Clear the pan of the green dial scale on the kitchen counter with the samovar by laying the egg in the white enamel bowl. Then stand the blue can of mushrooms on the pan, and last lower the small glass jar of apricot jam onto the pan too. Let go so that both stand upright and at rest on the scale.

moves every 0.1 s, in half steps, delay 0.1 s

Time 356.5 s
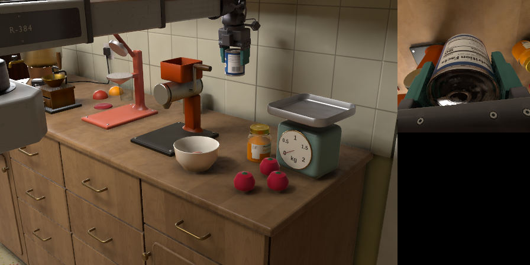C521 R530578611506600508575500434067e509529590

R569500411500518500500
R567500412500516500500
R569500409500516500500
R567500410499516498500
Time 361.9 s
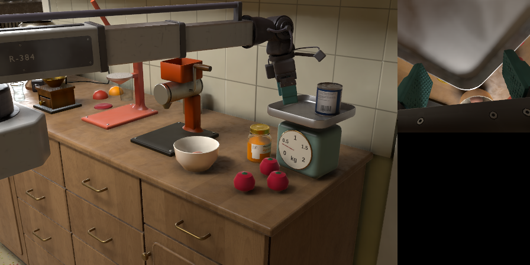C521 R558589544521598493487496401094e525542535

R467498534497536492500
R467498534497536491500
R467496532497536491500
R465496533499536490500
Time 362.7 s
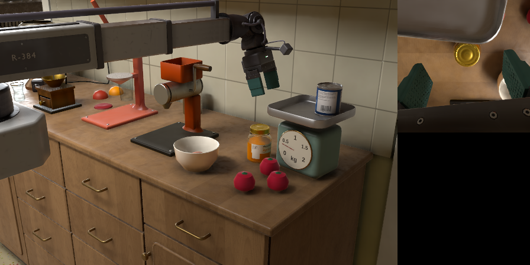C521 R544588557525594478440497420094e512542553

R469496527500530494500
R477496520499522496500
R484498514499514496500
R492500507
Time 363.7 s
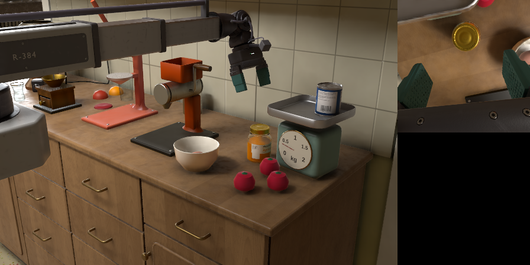C521 R538587563525593472425500434094e507542560

R500526500e502524499
R500540500e502538499
R500550500e502546499
R500560500e503550497
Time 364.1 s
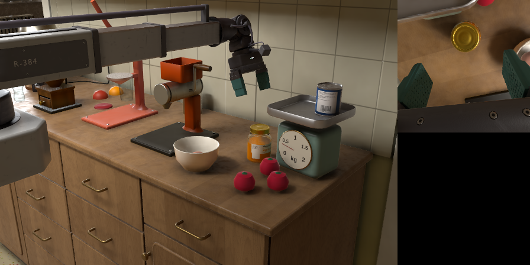C521 R538593563525593472425500434094e507549559

R500564500e505548496
R500560500e504548499
R500560500e502548499
R500558500e500548500
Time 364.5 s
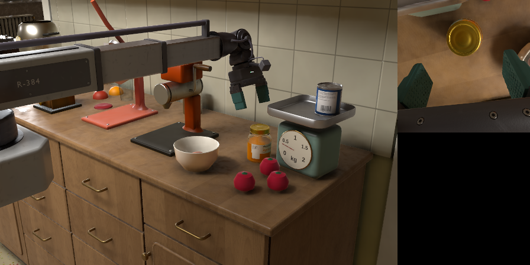C521 R538603563524593473425500434094e508559559

R500560500e502548499
R500560500e502548499
R500560500e502548499
R500560500e502548499
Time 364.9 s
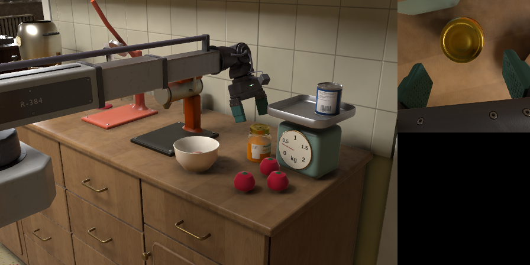C521 R538612563524593473425500434094e508566559

R500560500e502548499
R500558500e500548500
R500550500e499548503
R500538500e497540503
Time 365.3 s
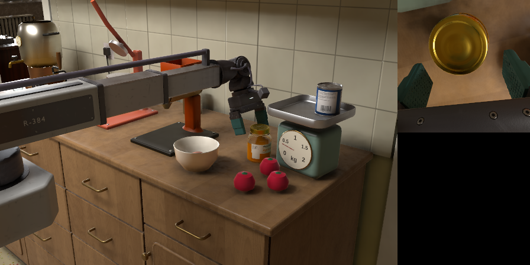C521 R538622563524593473425500434094e508576559

hold
R500504500
hold
hold
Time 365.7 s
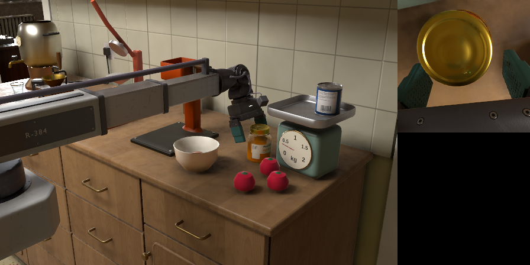C521 R538627563525593472425500434094e507581559

hold
R509500490
R516500480
R525502473
R525500473500500500486
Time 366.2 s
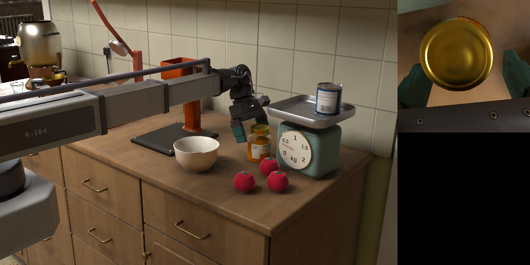C521 R540626560525593472425500434094e510581557

R520500478
R513500483
R508500491
hold
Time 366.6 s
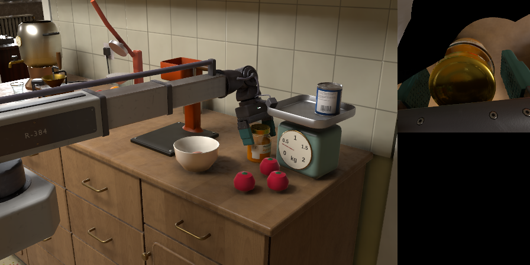C521 R543627556525593472425500434085e512581554

hold
R498500501500500500460
R498500501500500500460
R500500500500500500460
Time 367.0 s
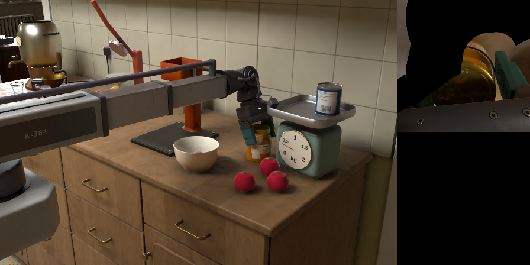C521 R544627556525593472425500434071e512581554

R500500500500500500490
R500500500500500500490
R500500500500500500490
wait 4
R500496500
R500484500e502482499
R500470500e500470500
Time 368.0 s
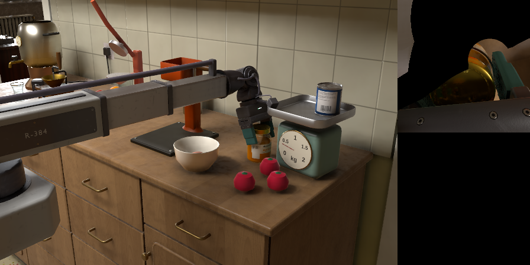C521 R544626556525593472425500434069e512580554

R500466500e500466500
R498474501e500478500
Re500492500
hold
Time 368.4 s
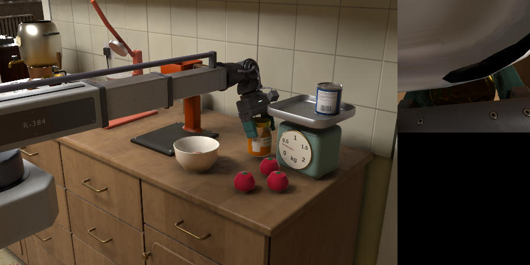C521 R544621556525593472425500434069e512576554

hold
R491500510
R483500518
R480500522
R485500518
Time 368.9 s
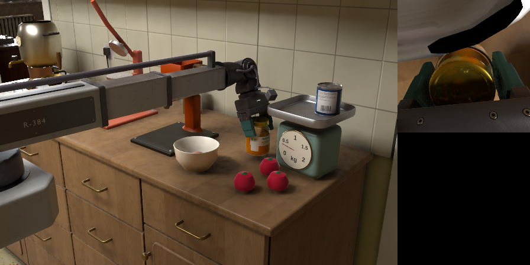C521 R542621558525593472425500434069e511575555

R491500510
hold
hold
hold
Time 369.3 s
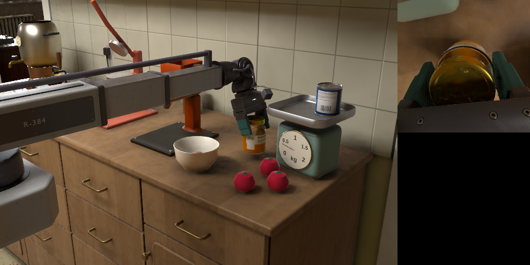C521 R540621560525593472425500434069e509575557

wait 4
R500496500
R500490500
R500478500e501480502
R498464501e500468500
R498452501e499456503
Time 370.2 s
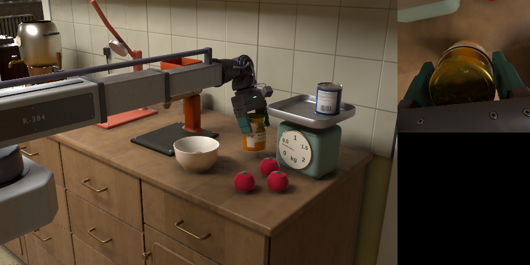C521 R540617560525593472425500434069e509572557

R498442501e497452503
R500434500e496450506
R500436500e497452503
R500436500e499452503
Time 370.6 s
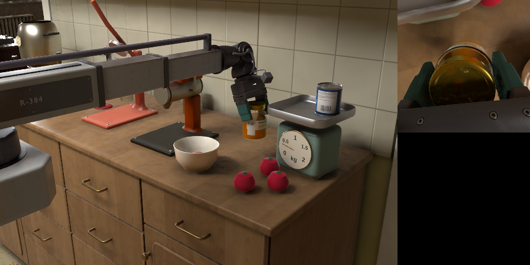C521 R540607560526592471425500434069e509562558

R500438500e500452500
R500440500e500452500
R499438498e500452500
R497440499e500452500
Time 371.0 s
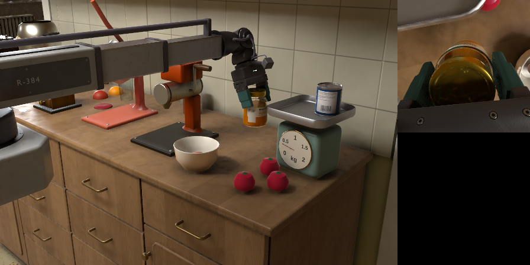C521 R540597560526592471425500434069e509552558

R498438501e498452501
R500438500e501452502
R500438500e501452502
R500438500e500452500
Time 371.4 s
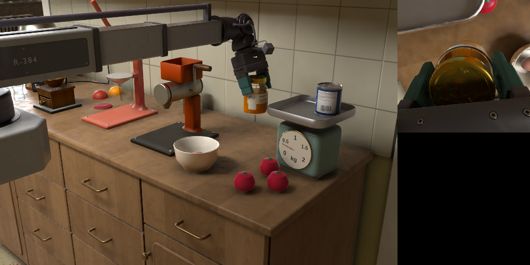C521 R540587560526592471425500434069e509542558

R498438501e500452500
R498438501e500452500
R500446500e501452497
R500456500e505456496
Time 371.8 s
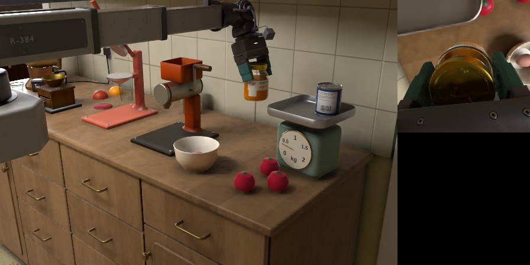C521 R540577560526592471425500434069e509532558

R500472500e503472497
Re501492497
hold
hold
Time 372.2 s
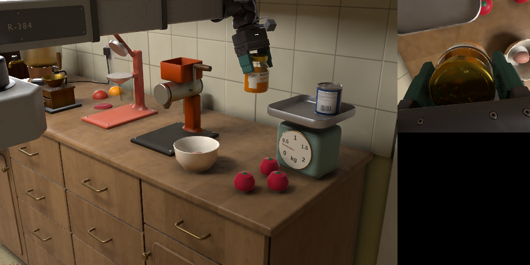C521 R540573560525593472425500434069e509528557

hold
R511498488500496500500
R528498476500490500500
R548500461500484500500
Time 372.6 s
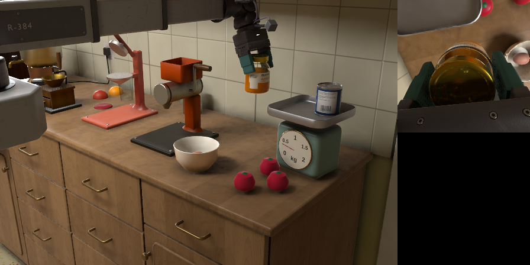C521 R542573558525593473427500431069e511528555

R562500452500478500500
R567500448500476500500
R568498445500476500500
R561498450500478500500
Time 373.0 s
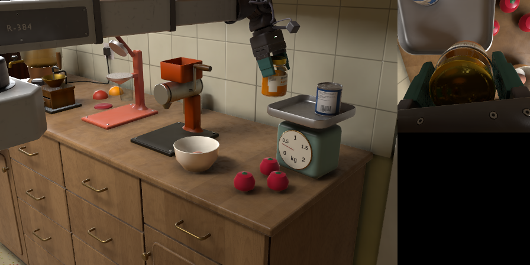C521 R555573548529593477439500421069e521528545

R555498456500480500500
R540500468499484498500
R526500478499490498500
R513500489500494500500
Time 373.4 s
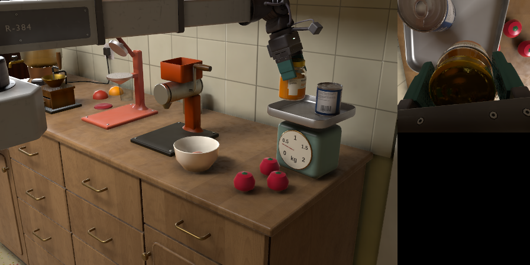C521 R564573542532593480448500415069e527528538

hold
hold
hold
R498502501e498506501
R498516501e498520501
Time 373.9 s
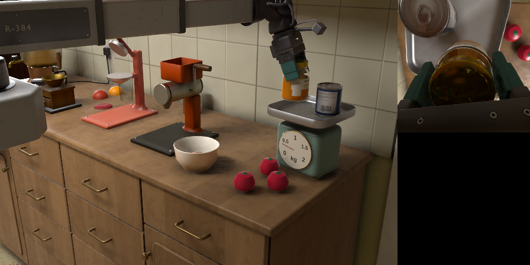C521 R565573541532593481449500414069e528528537

R500534500e499534498
R499548498e501546497
R499552498e499550498
R498544501e496548501
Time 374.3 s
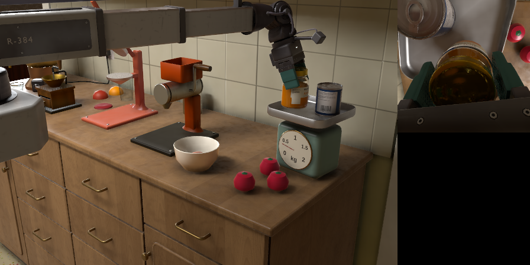C521 R565582541532593481449500414069e528536537

R498528501e496532501
Re498514501
hold
hold
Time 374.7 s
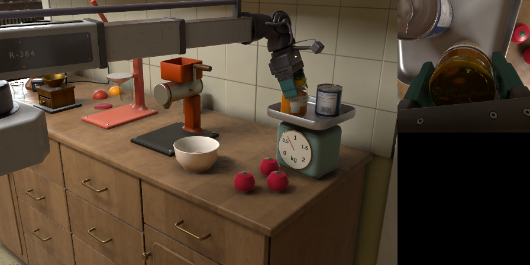C521 R565585541532593481449500414069e528540537

R500500500
hold
R500502500500500500519
hold
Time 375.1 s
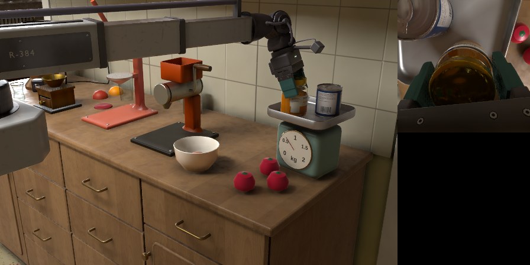C521 R565585541532593481449500414069e528540537

R500502500
hold
hold
hold
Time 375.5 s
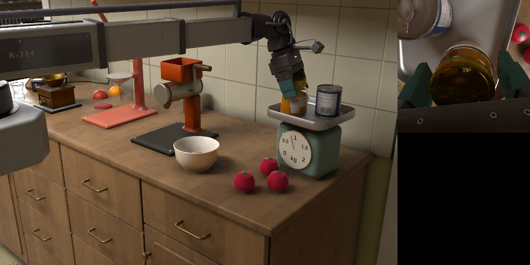C521 R565585541532593481449500414086e528540537

R496500501500500500506
R480500511
R460500524
R432500542
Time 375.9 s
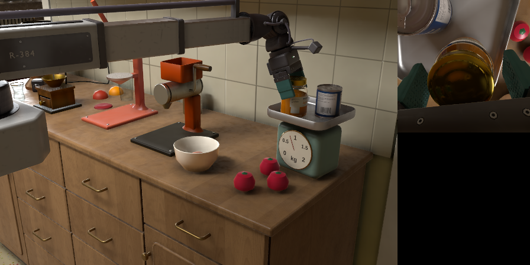C521 R561585543532593481449500414094e524540539

R412500553
R410500554
R421500546
R440502535
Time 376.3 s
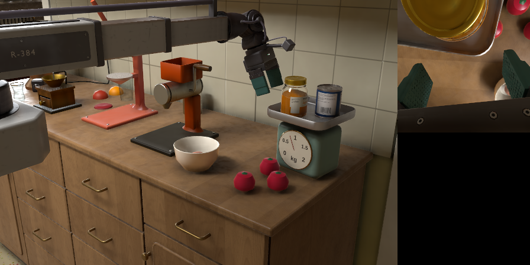C521 R544585553532593481449500414094e509540547

R460502524
R479500513
hold
R500500500
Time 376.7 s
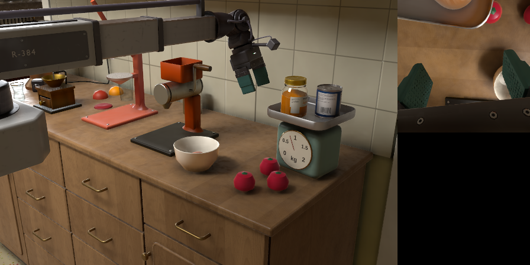C521 R539585556532593481449500414094e504540549

hold
hold
hold
hold
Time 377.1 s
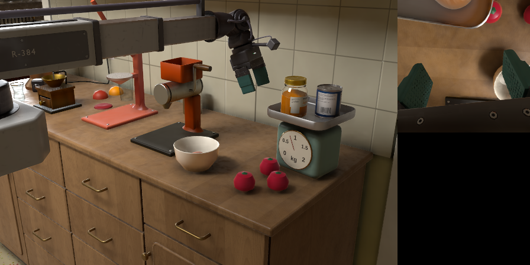C521 R539585556532593481449500414094e504540549

hold
hold
hold
hold
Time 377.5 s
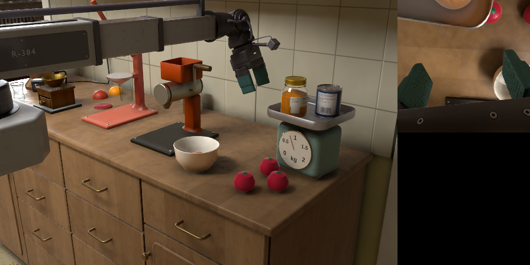C521 R539585556532593481449500414094e504540549

done
